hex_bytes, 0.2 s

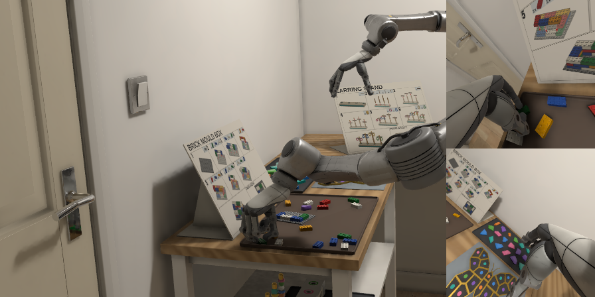R 427 231 2014, 0 100 0, -97 0 23, 104, tips 9 -10 133, 25 112 135, 7 113 135, -11 113 131. L 61 515 1394, 0 100 0, 93 0 37, 2, tips 17 -37 122, 19 -64 123, 7 -47 80, -11 -43 71. Camera 528, -1 19 98, 100 6 0

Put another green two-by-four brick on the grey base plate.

8008008008008008000008008008008008008008008008008008008008048017E3800800800FFF8008008008008008008008007E78008007F3
